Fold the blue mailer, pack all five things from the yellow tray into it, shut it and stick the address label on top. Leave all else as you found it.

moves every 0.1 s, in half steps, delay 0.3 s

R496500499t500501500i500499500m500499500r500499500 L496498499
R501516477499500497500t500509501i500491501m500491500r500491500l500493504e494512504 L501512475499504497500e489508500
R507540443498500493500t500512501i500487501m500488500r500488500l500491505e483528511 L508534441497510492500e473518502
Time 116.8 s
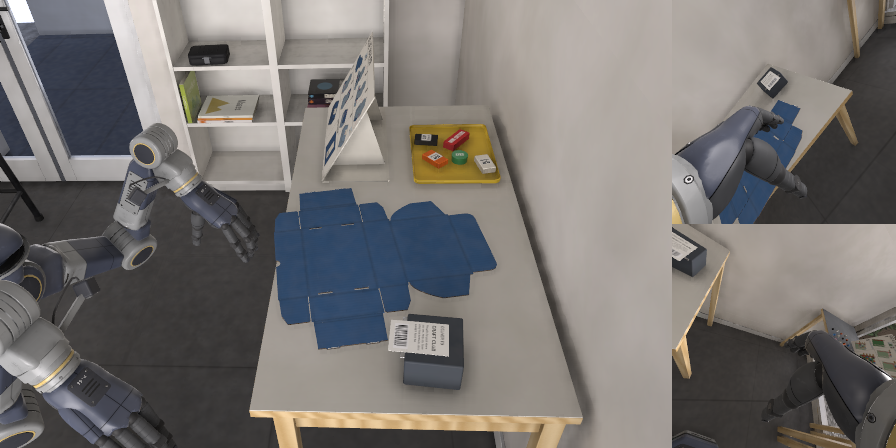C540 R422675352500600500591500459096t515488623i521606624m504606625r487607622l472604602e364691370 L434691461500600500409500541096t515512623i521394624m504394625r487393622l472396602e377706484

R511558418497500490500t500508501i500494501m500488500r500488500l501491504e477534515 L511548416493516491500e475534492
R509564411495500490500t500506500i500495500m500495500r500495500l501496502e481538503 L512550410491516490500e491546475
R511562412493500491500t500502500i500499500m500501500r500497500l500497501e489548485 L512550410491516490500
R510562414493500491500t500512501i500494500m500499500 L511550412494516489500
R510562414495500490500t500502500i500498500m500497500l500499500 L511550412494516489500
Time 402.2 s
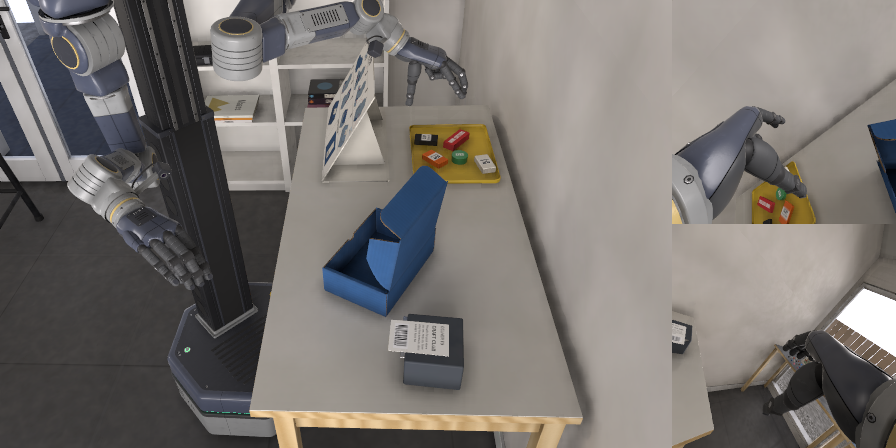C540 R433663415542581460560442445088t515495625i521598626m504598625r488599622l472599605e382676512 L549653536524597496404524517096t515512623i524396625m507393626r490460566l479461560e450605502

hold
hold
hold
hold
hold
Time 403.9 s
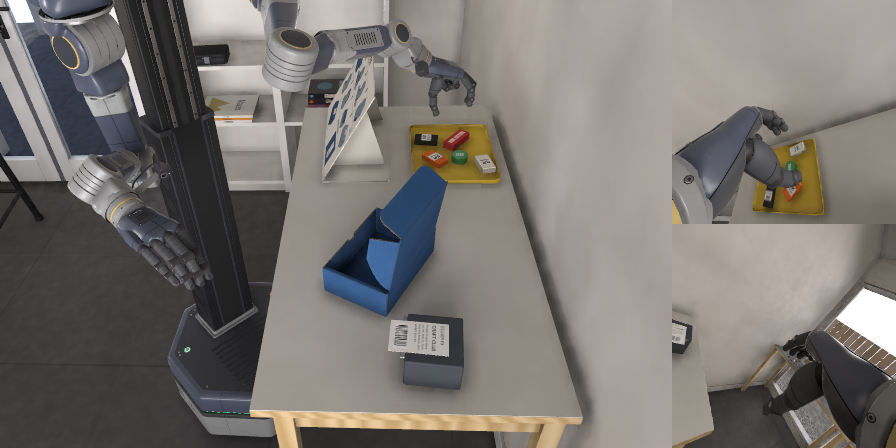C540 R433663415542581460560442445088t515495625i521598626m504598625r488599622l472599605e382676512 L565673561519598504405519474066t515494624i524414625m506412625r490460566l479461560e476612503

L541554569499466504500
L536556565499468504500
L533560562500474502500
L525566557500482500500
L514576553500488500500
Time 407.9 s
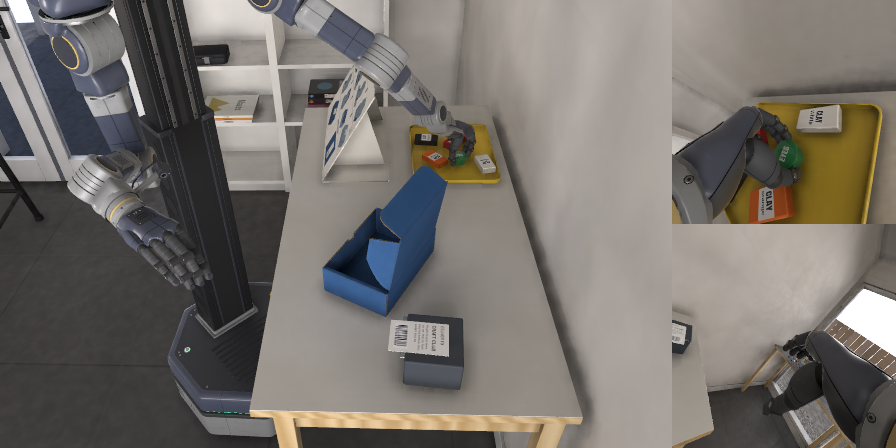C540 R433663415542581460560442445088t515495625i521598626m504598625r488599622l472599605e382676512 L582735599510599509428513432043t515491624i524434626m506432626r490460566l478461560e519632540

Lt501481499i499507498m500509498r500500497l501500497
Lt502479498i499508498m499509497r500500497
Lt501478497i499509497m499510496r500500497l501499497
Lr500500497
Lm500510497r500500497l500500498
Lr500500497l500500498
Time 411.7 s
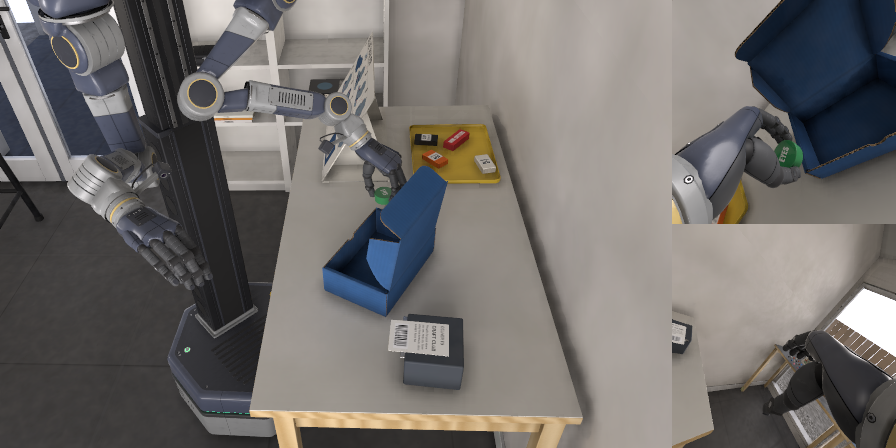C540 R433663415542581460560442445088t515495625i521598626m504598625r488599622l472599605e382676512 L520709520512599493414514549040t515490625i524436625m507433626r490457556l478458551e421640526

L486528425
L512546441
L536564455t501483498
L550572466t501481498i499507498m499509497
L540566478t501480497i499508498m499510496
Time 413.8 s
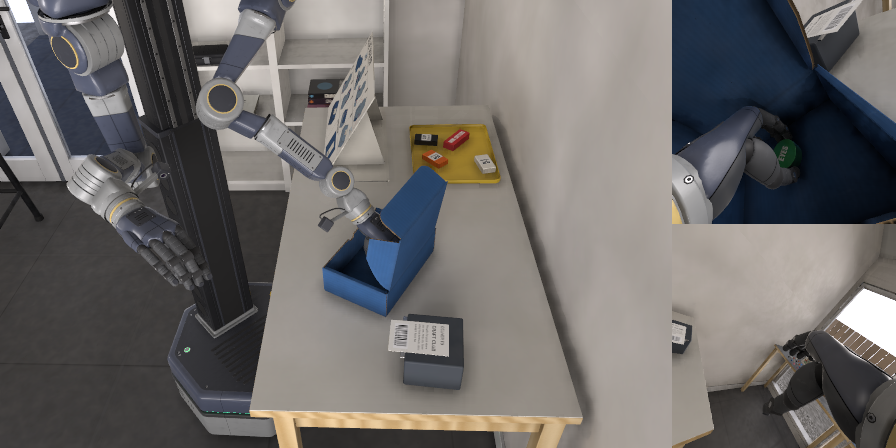C540 R433663415542581460560442445088t515495625i521598626m504598625r488599622l472599605e382676512 L520735486511599493416513552043t514489624i524433626m506429626r490457556l478458551e433643520

L499508504r500501504
Lt501496501m499500500r500501506l501501505
Lt501490499i499503499m500503499r500500503l500500503
Lt501483498i499506499m500506498r500500499l500499499
Lt502480497i499508499m500507498r500500497
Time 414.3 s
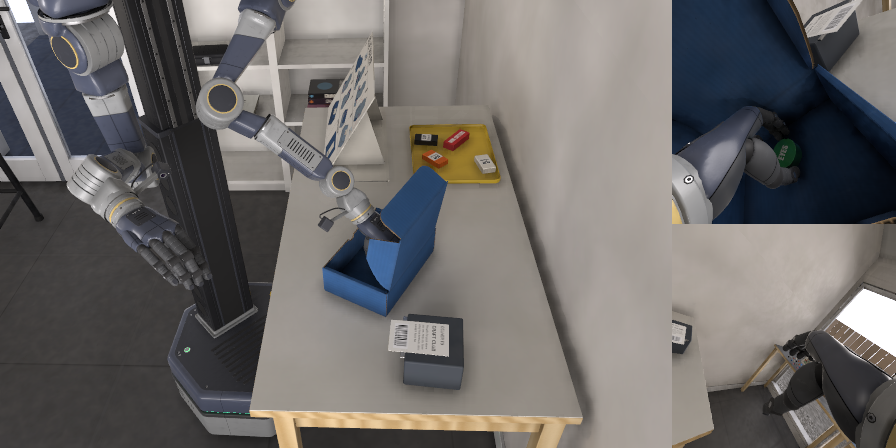C540 R433663415542581460560442445088t515495625i521598626m504598625r488599622l472599605e382676512 L520735486511599493416513552051t514489624i524422625m507423625r490459562l479461556e433643520

Lt501488499i500504500m500505500r500500497l501499497
Lt500498501i500498501m500502501r500500497l501499498
L502502502t500499501m500501501l500500498
L500482502498502498500t500499500i500498500m500501500r500499499
L495454503r500500501l500501501
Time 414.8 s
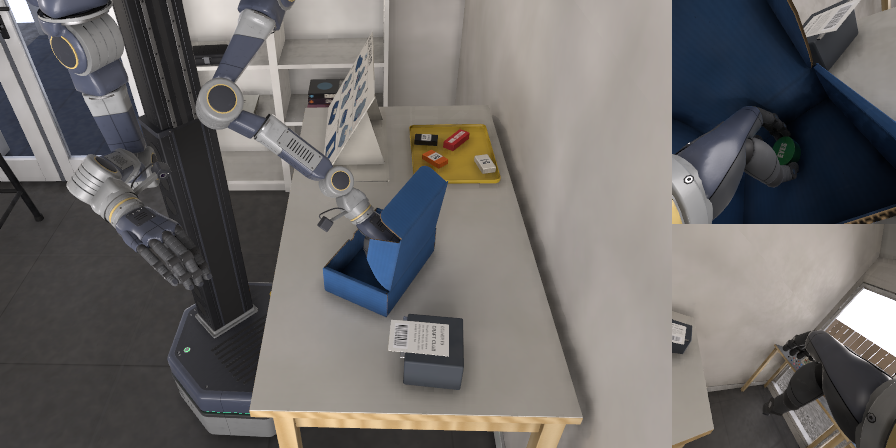C540 R433663415542581460560442445088t515495625i521598626m504598625r488599622l472599605e382676512 L520735486511599493416513552041t515483624i523428625m506426624r490459562l479460556e433643521

L479432515t500499500i500499500r500500502l500500502e461452488
L459424530r500500503l500500503e448444496
L451426543t500499500e440446509
L457432552t500499500r500500502
L487450569500498502500
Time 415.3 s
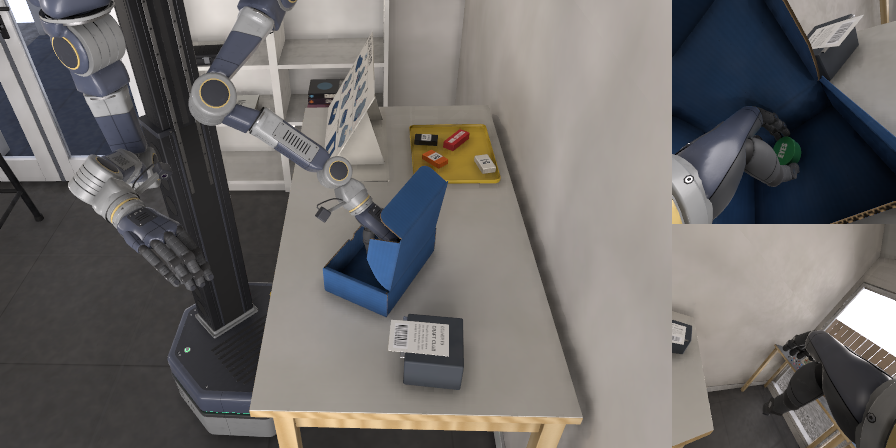C540 R434663415542581460560442445088t515495625i521598626m504598625r488599622l472599605e382676512 L518727487512599492416514553044t515484624i523425625m506425626r490459561l479460555e428638519

L519470584500496502500i500499500m500501500l501501501
L539482595502494500500
L547484599502494500500e525542506
L549484601500494502500e536550506
L549486601500494502500r500500501e543556507
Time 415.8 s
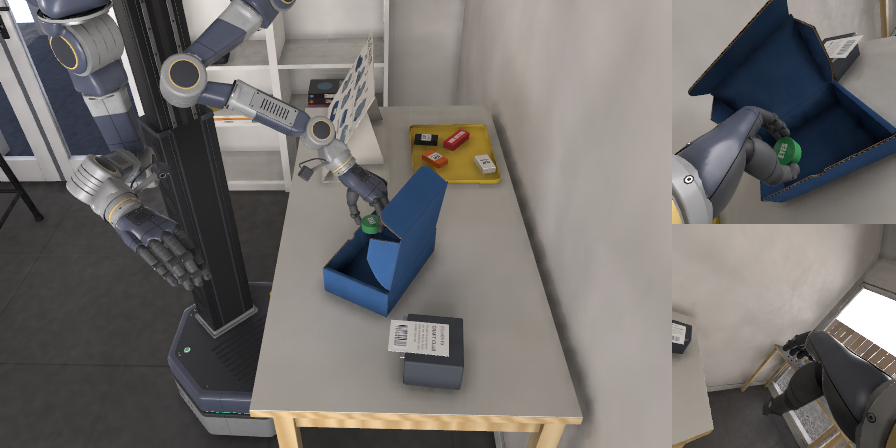C540 R433663415542581460560442445088t515495625i521598626m504598625r488599622l472599605e382676512 L512711503512599492416514552045t515485624i523425625m506425625r490459564l479460558e417631524

L553486598500490500500e554554505
L558484590500486500500
L566484581500478502500
L575484577500472502500t500499500
L582482572500466502500
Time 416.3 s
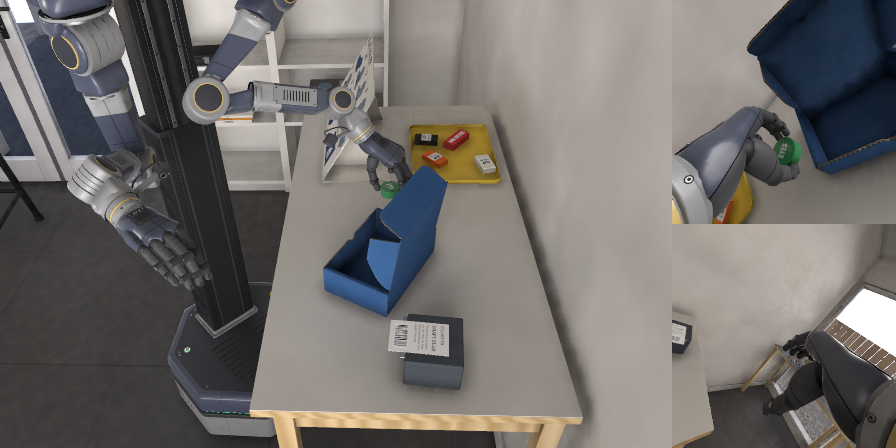C540 R433663415542581460560442445088t515495625i521598626m504598625r488599622l472599605e382676512 L526707530512599494412514546045t515485624i523424625m506425626r490459565l479461558e426645526

L584482570500464502500
L582482568500464502500e598504483
L582482568500462500500e600492482
L584482568500462500500e604484484
L582482570500464500500e605478491
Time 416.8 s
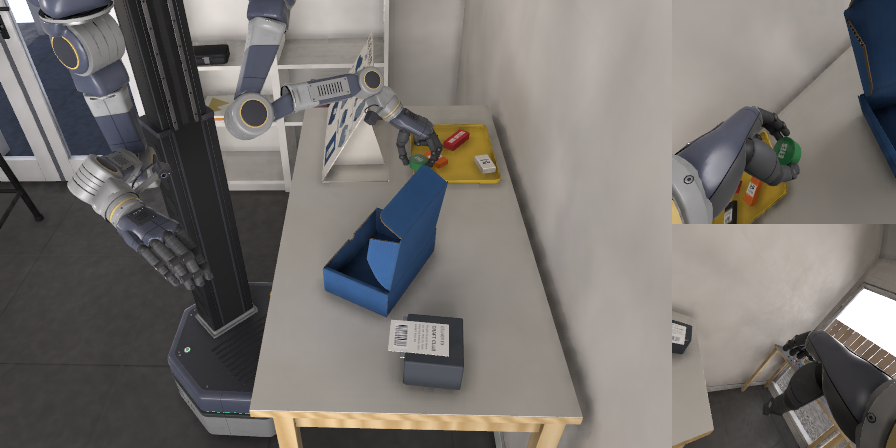C540 R433663415542581460560442445088t515495625i521598626m504598625r488599622l472599605e382676512 L546703550511599496403511521045t515485624i523424625m506425626r490459565l479461558e449653523

L573486577500464500500
L562492583500462500500
L550498591500462500500
L541500598500464500500e584474520
L534504603502464500500
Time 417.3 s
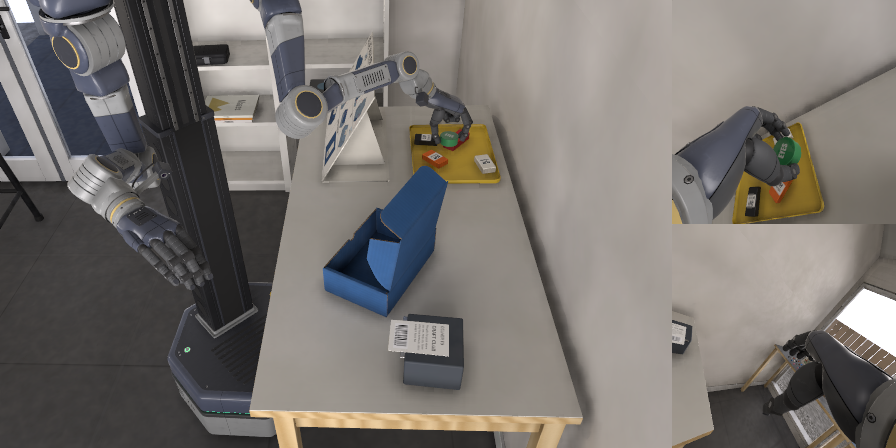C540 R433663415542581460560442445088t515495625i521598626m504598625r488599622l472599605e382676512 L568699570509600499401509486045t515485624i523424625m506425626r490459565l479461558e478649521

L534506603502462502500
L534506603500462502500
L534506601500464500500e577468549
L529512594502466500500
L523524585502468500500
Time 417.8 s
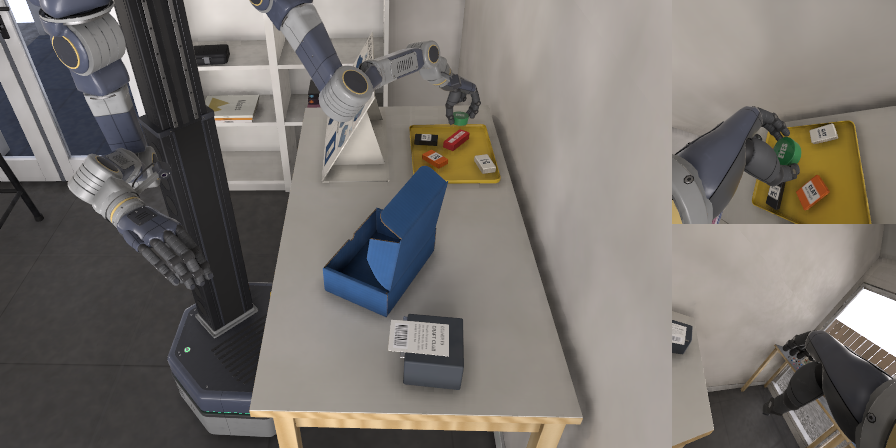C540 R433663415542581460560442445088t515495625i521598626m504598625r488599622l472599605e382676512 L579700597506600502412506453045t515485624i523424625m506425626r490459565l479461558e501643528

L505552559502472500500
L486572534500476500500
L484550512500486498500e500514514
L494516501
hold
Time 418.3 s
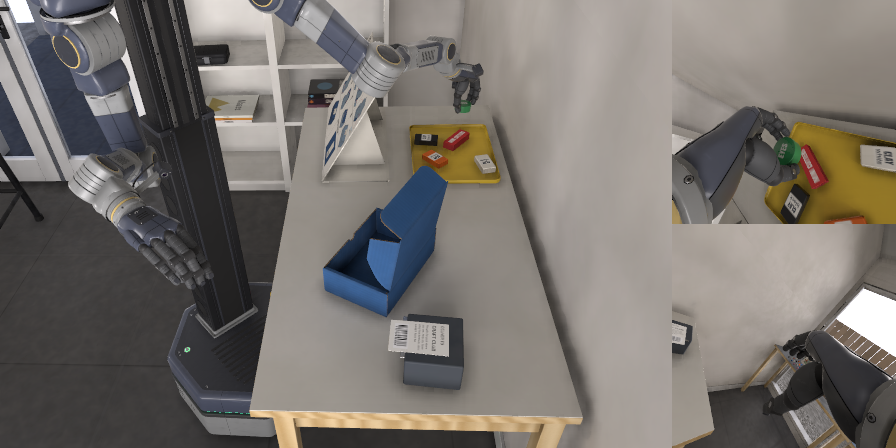C540 R434663415542581460560442445088t515495625i521598626m504598625r488599622l472599605e382676512 L585707621503600504431505428045t515485624i523424625m506425626r490459565l479461558e517639543

hold
hold
hold
L496496501
L494496501
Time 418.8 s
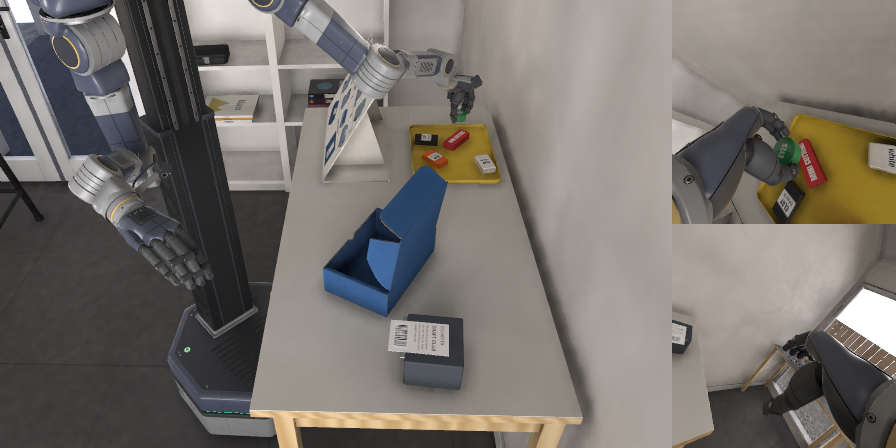C540 R434663415542581460560442445088t515495625i521598626m504598625r488599622l472599605e382676512 L584714623504600504436505424045t515485624i523424625m506425626r490459565l479461558e517640545

hold
hold
hold
Le508488499
L498498502e522468500
Le530454503
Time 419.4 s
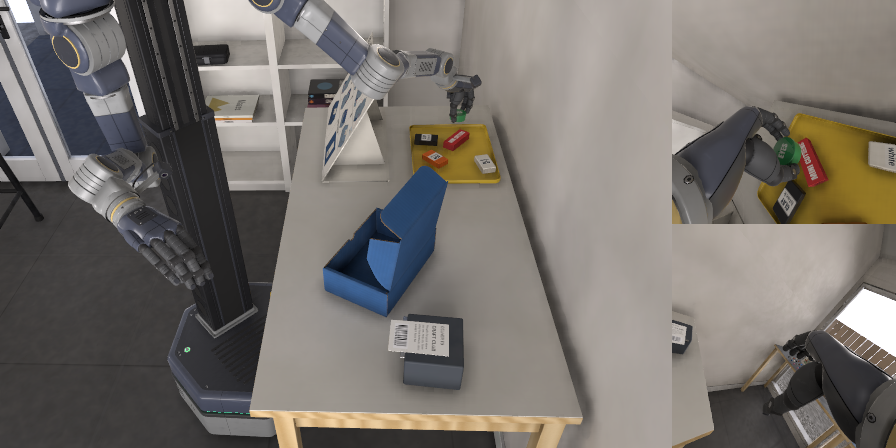C540 R434663415542581460560442445088t515495625i521598626m504598625r488599622l472599605e382676512 L583714623504600504435505424045t515485624i523424625m506425626r490459565l479461558e517640545

Le532448505
Le531448509
Le523460510
hold
hold
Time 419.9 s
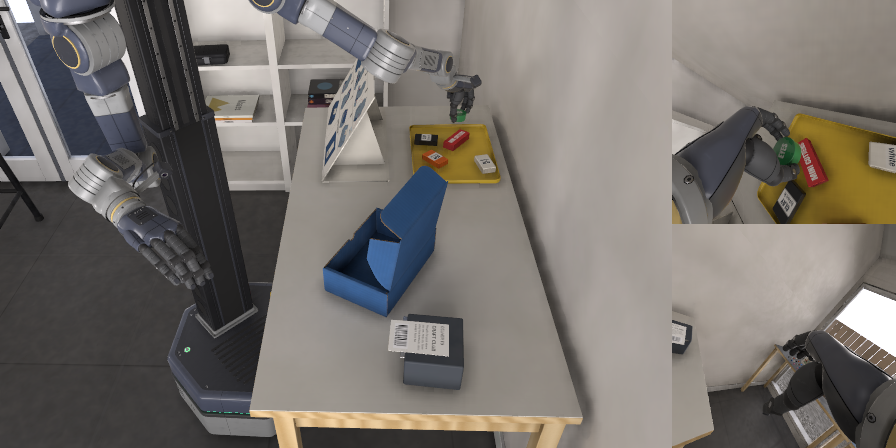C540 R434663415542581460560442445088t515495625i521598626m504598625r488599622l472599605e382676512 L583714623504600504435505424045t515485624i523424625m506425626r490459565l479461558e522632545

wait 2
Lt500496500i500502500m500503499
Lt500491499i500504499m500505498r500500498l500499499
Lt500486498i500507499m500508498r500500497l500500497
Lm500508498
Lt500486497i500505499m500510497r500500497l501500498
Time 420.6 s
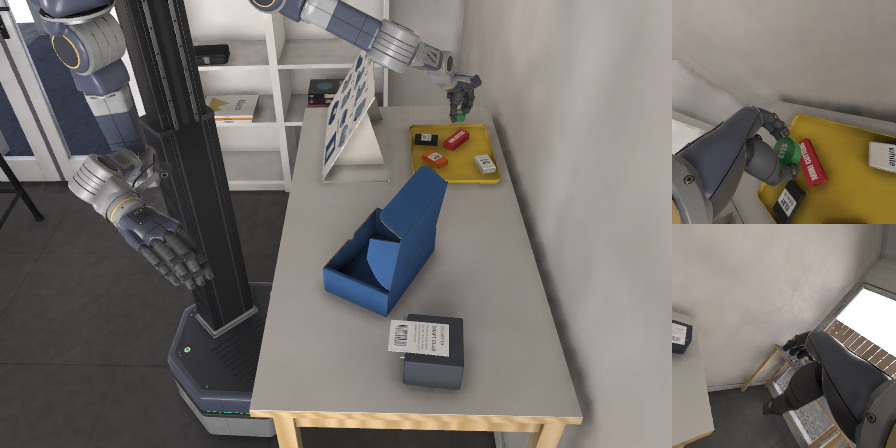C540 R434663415542581460560442445088t515495625i521598626m504598625r488599622l472599605e382676512 L583714623504600504435505424045t515484624i523424625m506425626r490459565l479461558e525627546

Lm500511497r500500497l501499498
Li499505499l501499498
Lt500486498r499500497l500500498
L501480496500504500500t500485498l500500498
L510442485500512500500
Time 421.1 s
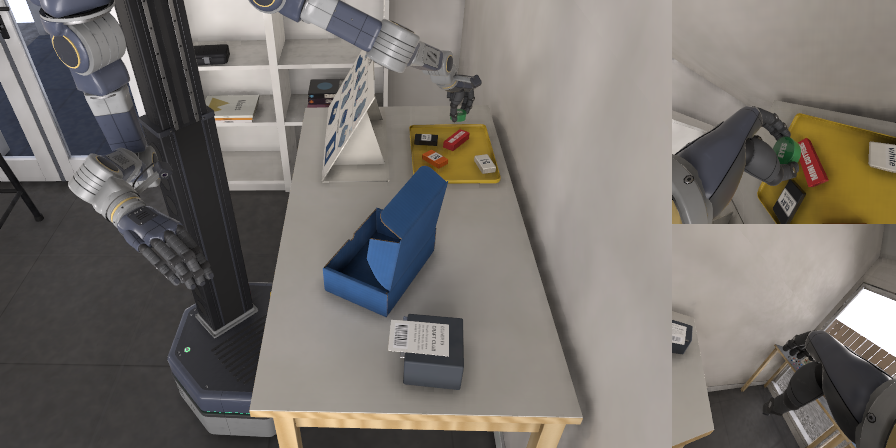C540 R434663415542581460560442445088t515495625i521598626m504598625r488599622l472599605e382676512 L583714623504600504435505424040t515482624i524428625m507426625r490459561l479460555e525627546

L510424465500522498500i500504500r500499498l500499499
L495442441500528498500e474486445
L478466420500532498500e458504436
L469482406500534498500r500499499l500499499
L465490401500536498500
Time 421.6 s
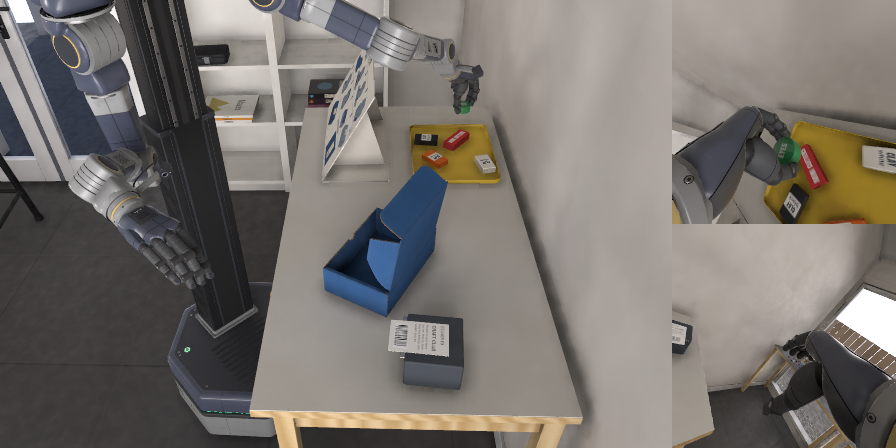C540 R434663415542581460560442445088t515495625i521598626m504598625r488599622l472599605e382676512 L585704619504600504429506430040t515483624i523429625m507426625r490459558l479460552e524624541

L463492401498536498500
L463492401498536498500e425522447
L463494403498536498500e426514454
L461496405498534498500
L454498410500534500500
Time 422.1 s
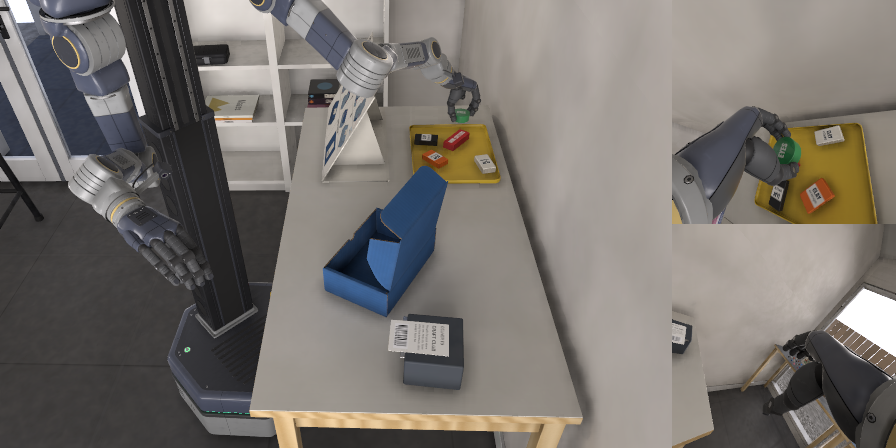C540 R434663415542581460560442445088t515495625i521598626m504598625r488599622l472599605e382676512 L578699594508600503410508456040t515483624i524429625m507426625r490458556l478458551e507629524

L443502416500536500500e413526474
L429510426498536498500e408530483
L422514433498536498500e402530492
L419516436500536498500e399526498
L417516436500536500500e400520504
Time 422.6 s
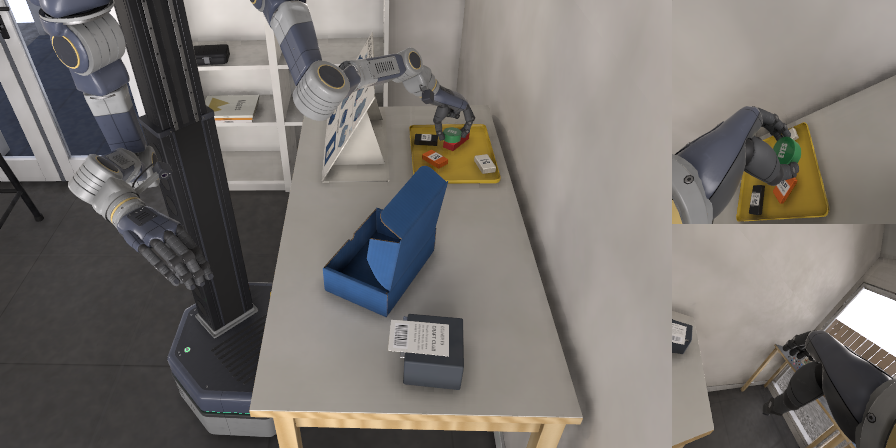C540 R434663415542582460560442445088t515495625i521598626m504598625r488599622l472599605e382676512 L567698568510600500401510488040t515483624i524429625m507426625r490458556l478458551e484635513

L415516436498536500500e401512508
L417518436498534500500e403504513
L417518436500534498500e406496515
L422516433500532498500e413484514
L429516428500526500500e423472510
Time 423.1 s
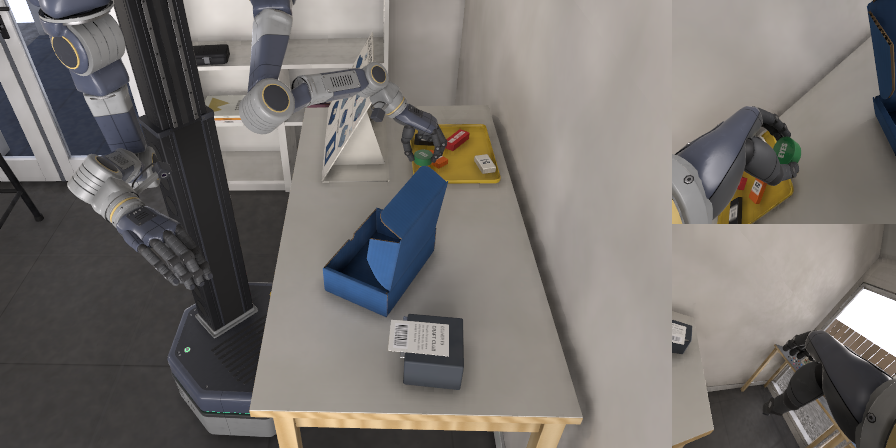C540 R433663415542581460560442445088t515495625i521598626m504598625r488599622l472599605e382676512 L545702549512599496403512522040t515483624i524429625m507426625r490458556l478458551e456641513

L438516421500518502500e432460505
L445514412500512502500e441450501
L450512407500508500500e447446500
L452512407498506500500e458448499
L454510408498506500500
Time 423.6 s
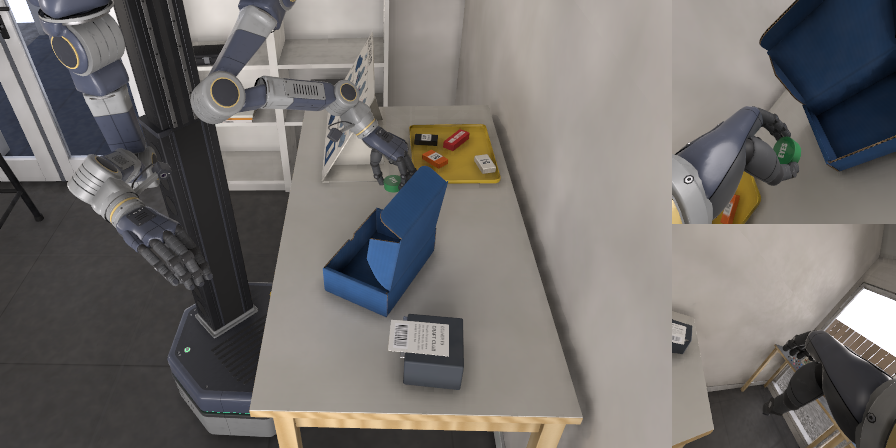C540 R433663415542581460560442445088t515495625i521598626m504598625r488599622l472599605e382676512 L525707529512599494413513547040t515483624i524429625m507426625r490458556l478458551e432636516

L454512410500506500500
L465520415
L491536428500504500500
L519552442
L543568456
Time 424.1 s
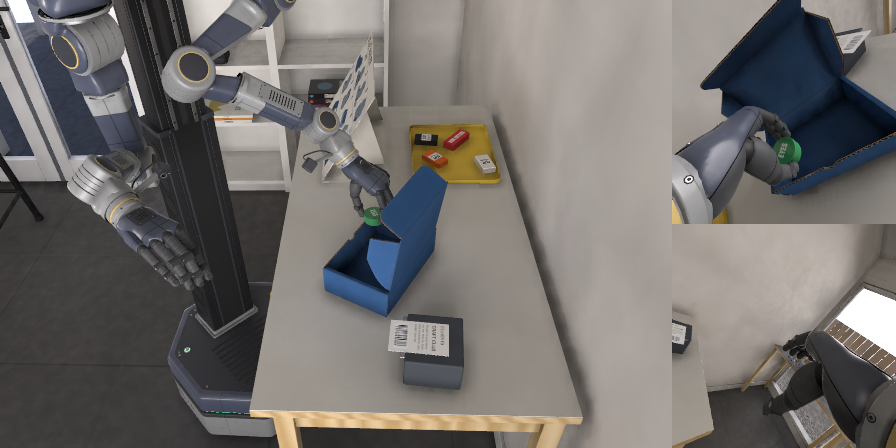C540 R433663415542581460560442445088t515495625i521598626m504598625r488599622l472599605e382676512 L512710503511599493416513552040t515483624i524429625m507426625r490458556l478458551e421623517

L548570469498500500500
L535560483e542554505
L515548492e524544512
L504540501e513540518
L499530504e508530515
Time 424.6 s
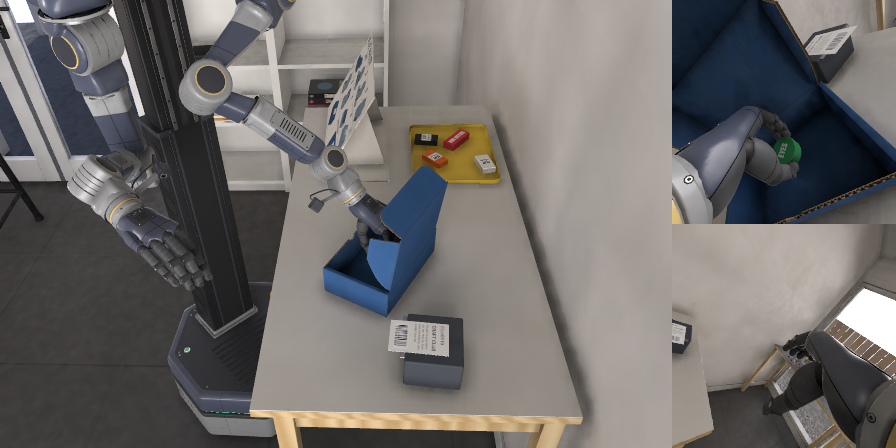C540 R433663415542582460560442445088t515495625i521598626m504598625r488599622l472599605e382676512 L517726487511599493417513554040t515483624i524429625m507426625r490458556l478458551e430632515

L499516504
hold
hold
Lt499488498i499503499m500508498r500499500
Lt500495500i500501500m500503500
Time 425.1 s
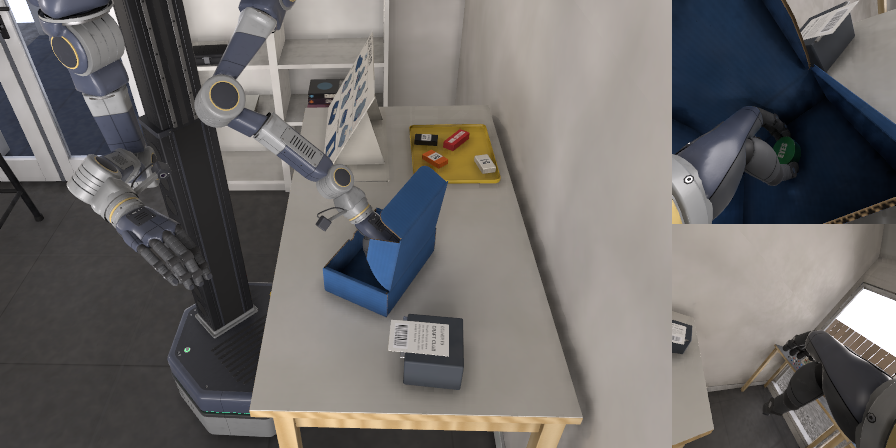C540 R433663415542581460560442445088t515495625i521598626m504598625r488599622l472599605e382676512 L519735486511599492417514554040t515482624i524429625m507426625r490458556l478458551e434640518

Lt500501500i500499500m500499500r500501500
Lt500502500i500498500m500498500r500501500
Lt500504500i500497500m500497500
Lt500505500i500496500m500497500
Lt500511500i500490500m500492500r500502502l500501501
Lt500512500i500491500r500501506l501502505
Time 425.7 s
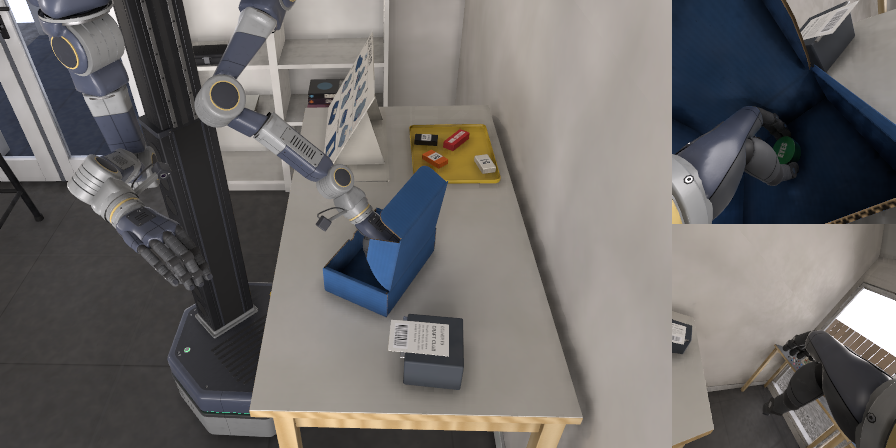C540 R433663415542581460560442445088t515495625i521598626m504598625r488599622l472599605e382676512 L519735486511599492417513554043t515483624i524427625m507424626r490458556l478458551e434640518

Lt500513500m500496500l500501504
Lt500512500r500500504l500501503
Lt500511500r500500502l500500502
Lm499500500r500500502
Lt500509500r500500502l500500502
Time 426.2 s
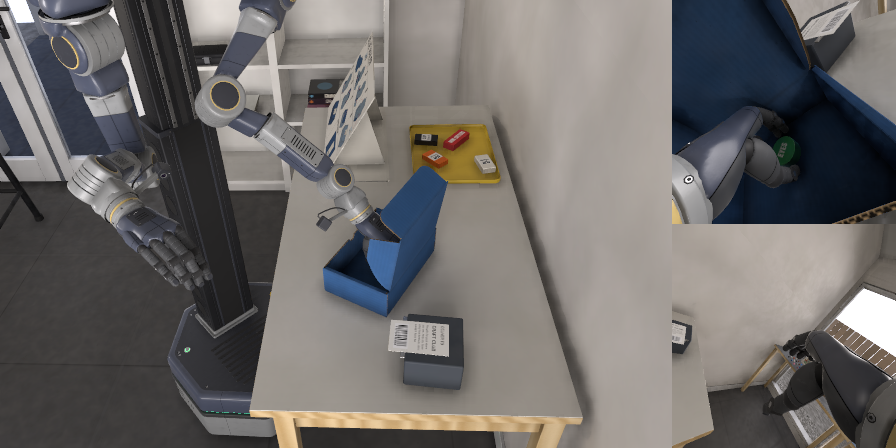C540 R433663415542581460560442445088t515495625i521598626m504598625r488599622l472599605e382676512 L519735486511599492417513554057t515488624i524417625m507416626r490460561l478460555e434640518

Lr500500502
L499502504m500499499r500500502l500500502
L499480504
L497454506t500504500l501501502
L479432515t500495500i500502500m500502500l501501501
L461424530t500487500i500504500m500505500r500500498l501500498
L453426543t500498500i500499500m500500501r499500500l500499500
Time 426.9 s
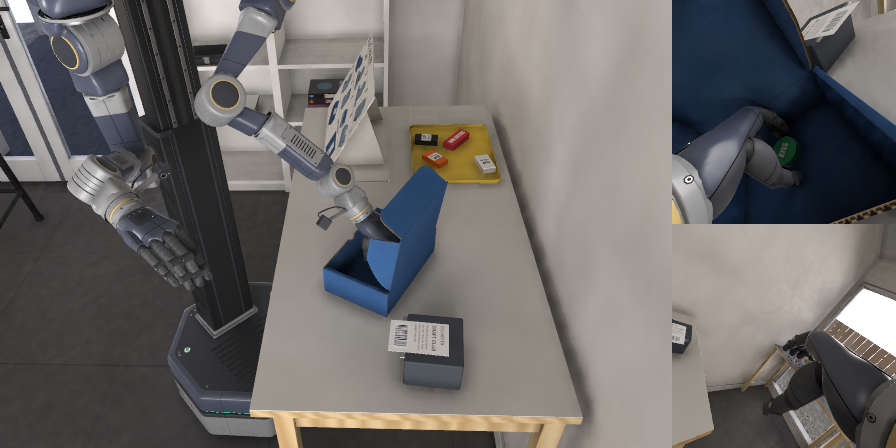C540 R433663415542581460560442445088t515495625i521598626m504598625r488599622l472599605e382676512 L519733486511599493417513554067t515497624i524416625m506416625r490460566l478460559e434638517

L461434554t500498500r500500501l500500501e452450508
L491452569500498500500t500501500m500497500e475472504
L523470585500494500500
L541482596500494502500
L549484599500494502500
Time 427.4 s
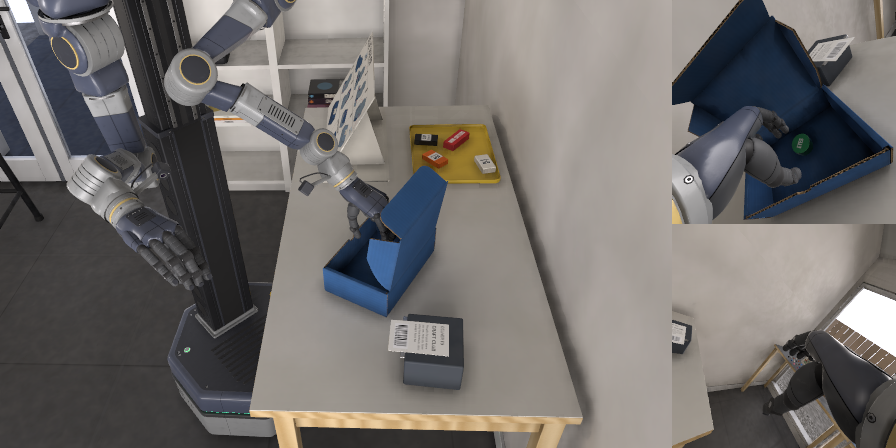C540 R433663415543581460560442445088t515495625i521598626m504598625r488599622l472599605e382676512 L510714495512599492417514554060t515492625i524416625m506417626r490460566l479461559e421624517

L549484599500494502500e546542491
L549486599500494500500e556546493
L553486596500490500500e562548494
L558484590500484502500
L568484584500476502500
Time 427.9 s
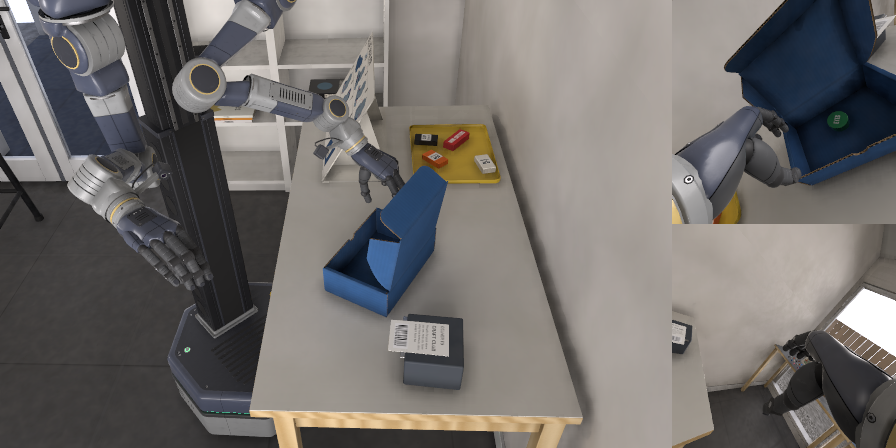C540 R433663415542581460560442445088t515495625i521598626m504598625r488599622l472599605e382676512 L520708519511599493414514549060t515491625i524416625m506415625r490460566l479461560e427631516

L575484577500470502500
L578484571500466502500e594504483
L580482570500462502500e600492482
L582480568500462502500e602486486
L582480568500462500500e601478492
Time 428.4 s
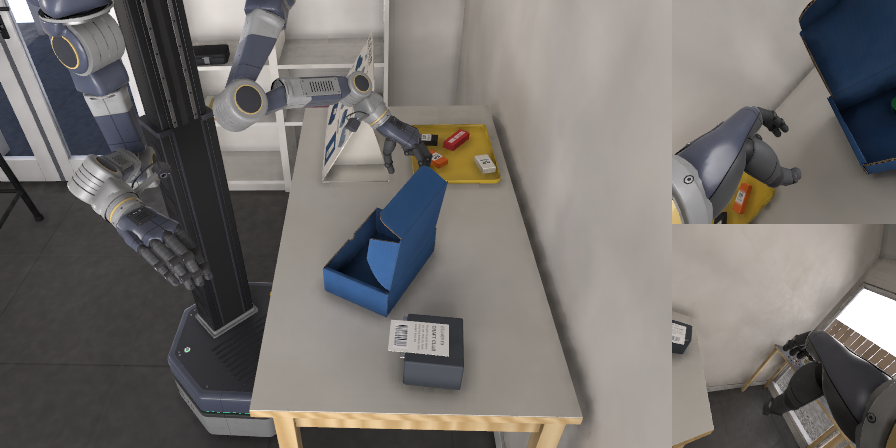C540 R433663415542581460560442445088t515495625i521598626m504598625r488599622l472599605e382676512 L537704543511599495406512533060t515491625i524416625m506415625r490460566l479461560e447642514

L580482570502462500500
L578484571502462502500
L569488578500462502500e597466512
L557492586500462500500e592468521
L546498594500462500500e585472528
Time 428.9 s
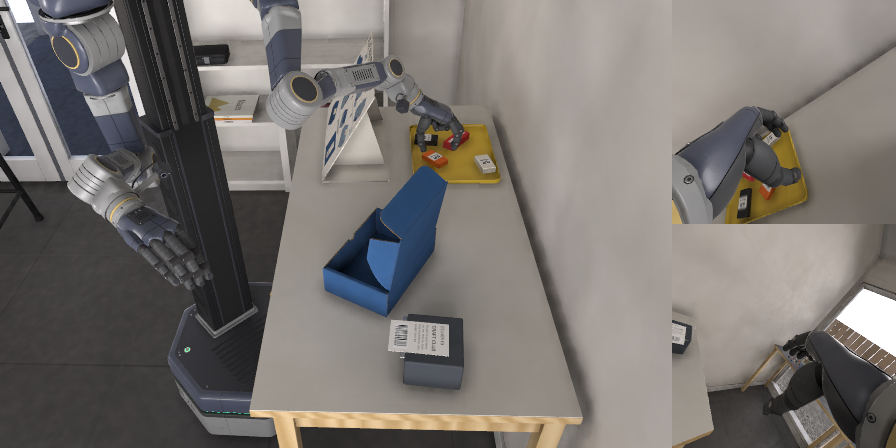C540 R433663415542581460560442445088t515495625i521598626m504598625r488599622l472599605e382676512 L560700562510599498401510498060t515491625i524416625m506415625r490460566l479461560e476637512

L537504599500462500500e581474535
L530506602502462502500
L528506602502462502500
L530506602500462500500
L530508602500462502500e578460569
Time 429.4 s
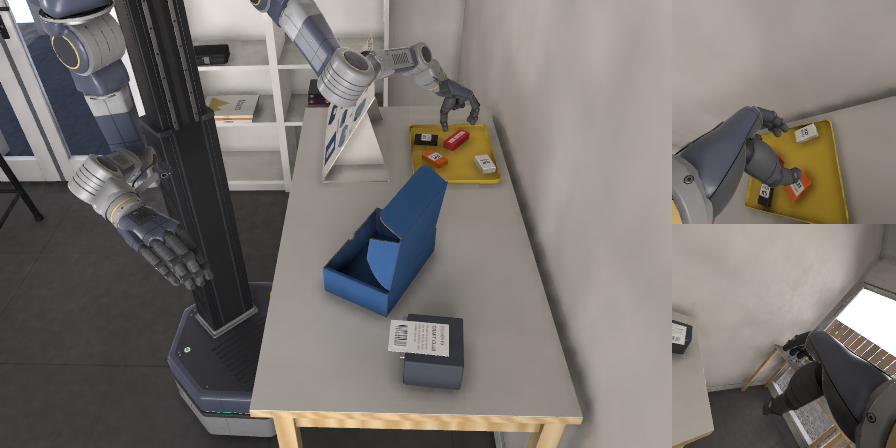C540 R433663415542581460560442445088t515495625i521598626m504598625r488599622l472599605e382676512 L575699586508600501407508463060t515491625i524416625m506415625r490460566l479461560e502629519

L525514595500464502500e571458574
L519522586502466500500e557472574
L502548565502470500500
L484572538500476500500
L481556515500486500500
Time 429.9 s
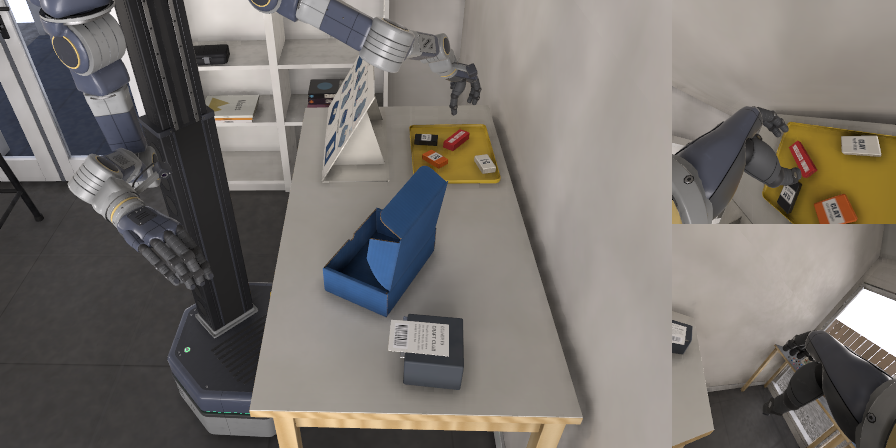C540 R434663415542581460560442445088t515495625i521598626m504598625r488599622l472599605e382676512 L583702614504600503426505433060t515491625i524416625m506415625r490460566l479461560e523620537

hold
hold
hold
hold
hold
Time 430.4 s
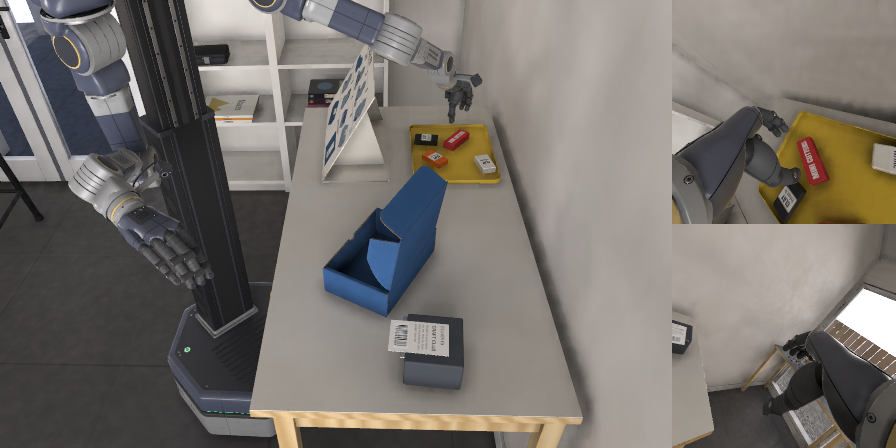C540 R434663415542581460560442445088t515495625i521598626m504598625r488599622l472599605e382676512 L582714624503600504439505421060t515491625i524416625m506415625r490460566l479461560e527623547

Lt500508500i500492500m500492500
Lt500516500i500484500m500484500
Lt500520498i500481499m500480500
Lt500513498
hold
hold
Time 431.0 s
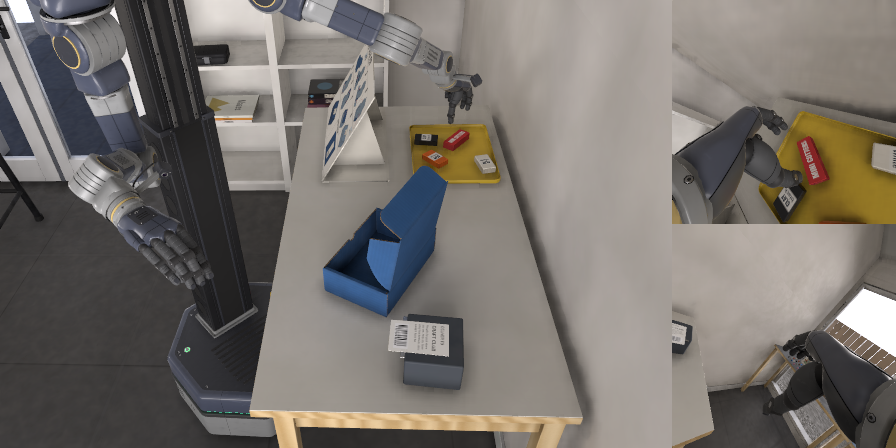C540 R434663415542581460560442445088t515495625i521598626m504598625r488599622l472599605e382676512 L582714624503600504439505421077t515499625i524407626m506407625r490460566l479461560e527623547

hold
hold
L498506500
L498522498500504502500
L496534497497508504500
L496536497498508502500e501518518
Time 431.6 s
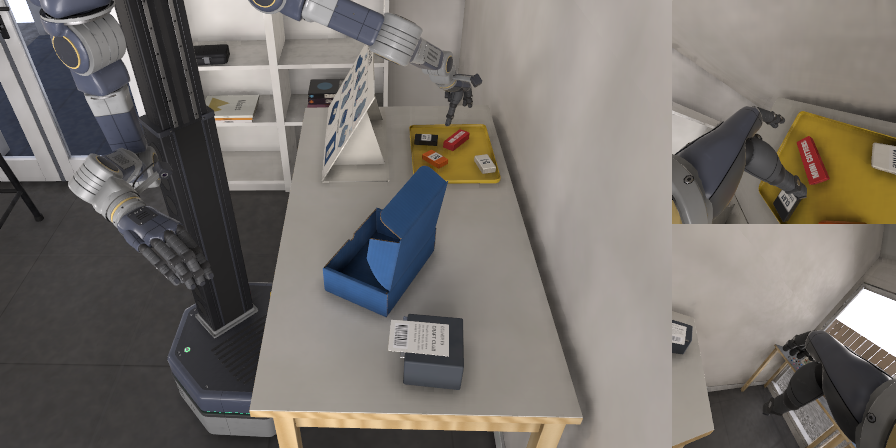C540 R434663415542581460560442445088t515495625i521598626m504598625r488599622l472599605e382676512 L582714624503600504439505421096t515512623i524394624m506394625r490460566l479461560e527623547

L498536498498506502500
L498534498498506502500
L496532497498504500500
L498528498
L498524500
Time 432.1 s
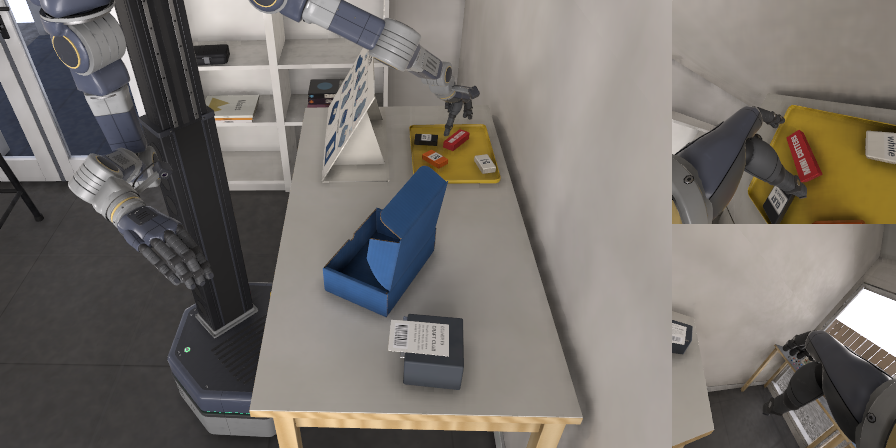C540 R434663415542581460560442445088t515495625i521598626m504598625r488599622l472599605e382676512 L582723622501600502435502424096t515512623i524394624m506394625r490460566l479461560e527628551

L498524502500502500500
L498526502
L496526499
L496518499e500508512
L498508500
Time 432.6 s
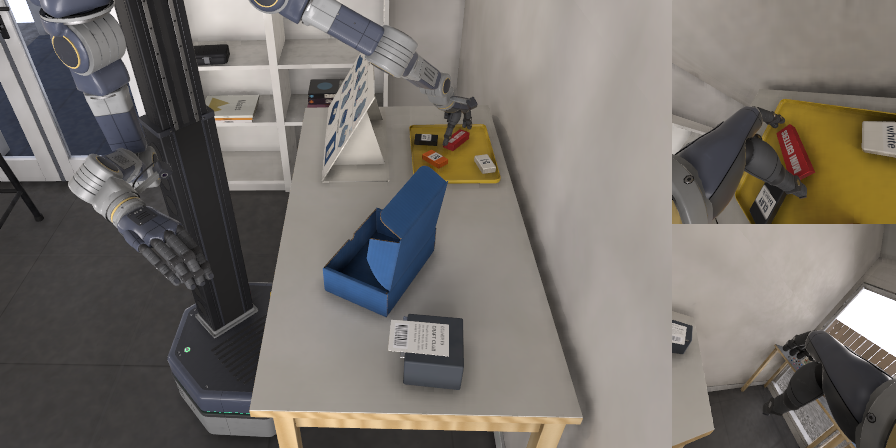C540 R434663415542581460560442445088t515495625i521598626m504598625r488599622l472599605e382676512 L582731622501600501433502426096t515512623i524394624m506394625r490460566l479461560e525633554

hold
hold
L496496501
hold
hold
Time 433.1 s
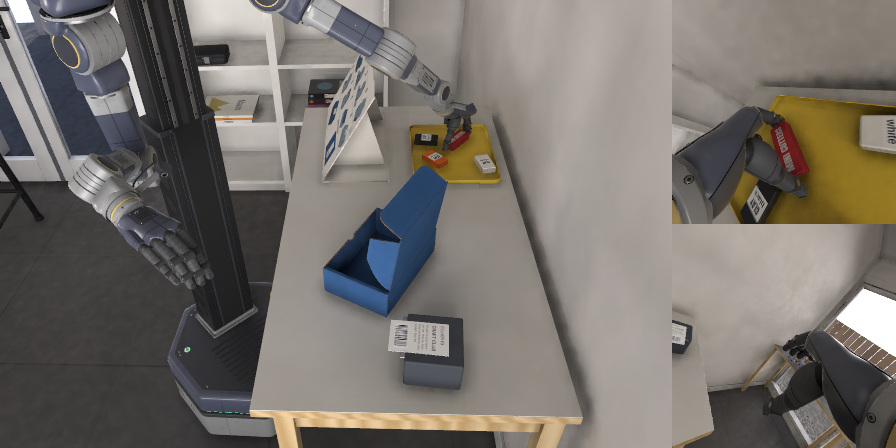C540 R434663415542581460560442445088t515495625i521598626m504598625r488599622l472599605e382676512 L582735622501600501433502426096t515512623i524394624m506394625r490460566l479461560e525635557

Lt500496501i500505501m500505500
hold
Lt500495501i500506500m500505500
Lt500493500i500505500m500505500
Lt500494500i500505500m500505500
Lt500500501i500501500m500505500
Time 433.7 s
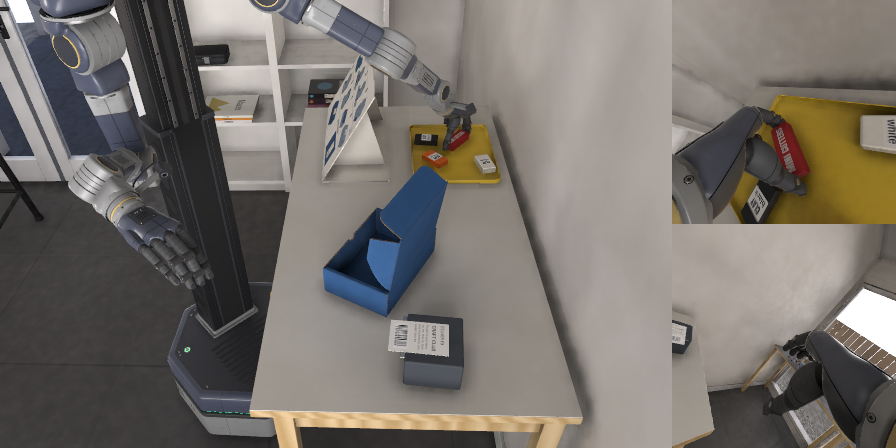C540 R434663415542581460560442445088t515495625i521598626m504598625r488599622l472599605e382676512 L582735622501600501433502426096t515509624i524399625m506398625r490460566l479461560e525635557

Lt500497500i500502500m500501500
Lt500488501i500504501m500502500r500500499l500500499
Lt500481501i499507501m500505500r500500497l501500497
Lt501479501i499511501m500509500
Lt501481501m500510500r500500497l501500497
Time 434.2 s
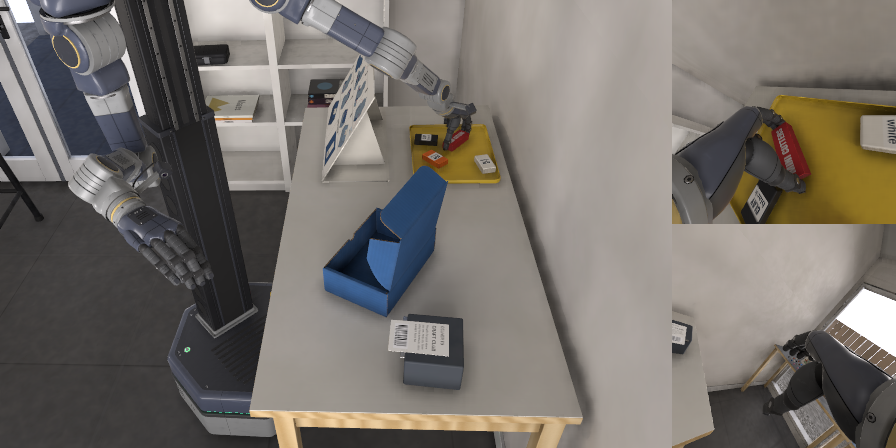C540 R434663415542581460560442445088t515495625i521598626m504598625r488599622l472599605e382676512 L582735622501600501433502426089t515507624i524403625m506403625r490460566l479461560e525635557

Li499512501m500511500r500500497l501500497
Lt501481501m500510500
Lr500500497l500500498
hold
L498486500r499500497l500500498
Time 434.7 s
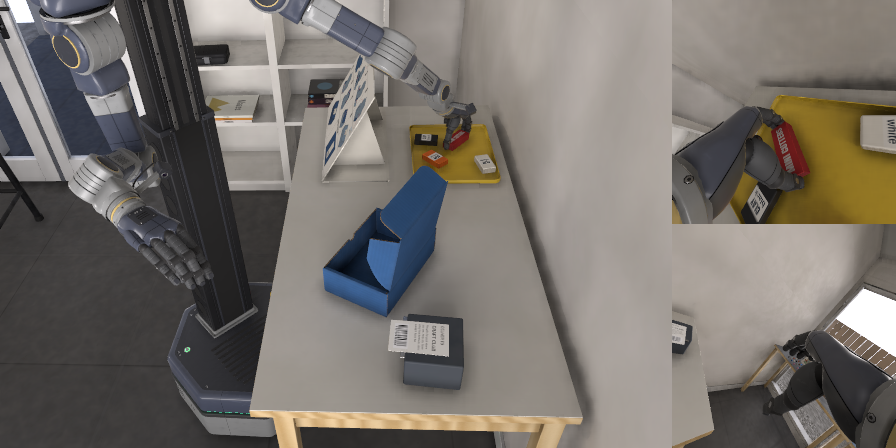C540 R434663415542581460560442445088t515495625i521598626m504598625r488599622l472599605e382676512 L582735622501600501433502426084t515502624i524404625m506403625r491460562l480461555e525635557

L498458500
L500430498500502500500
L505408495500506500500r500499498l500499499e510450463
L510398489500508500500e508446463
L508398487500510500500e504446462
L502412476500514500500r500498499l500499499e496456461
